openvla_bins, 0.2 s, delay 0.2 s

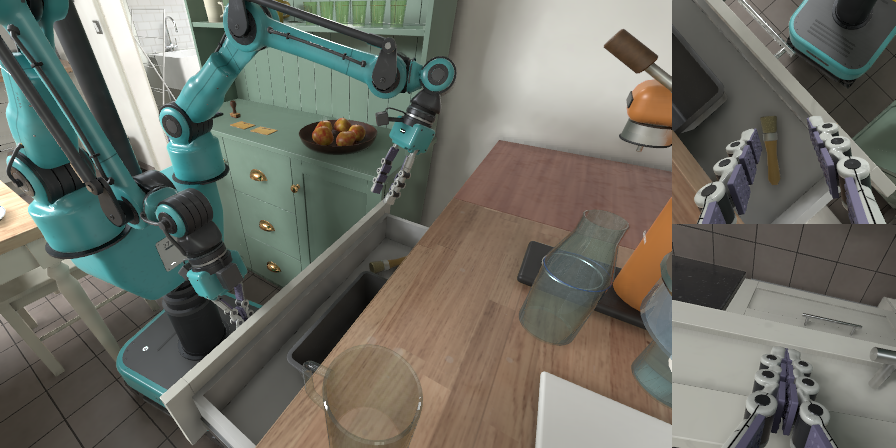R -166 206 612, 31 88 36, 58 -48 66, 0. L 113 -78 734, -36 85 38, -42 -52 75, 45. Camera 1328, -1 -82 -58

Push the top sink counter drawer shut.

156 140 112 117 137 116 1 128 128 128 128 128 128 98
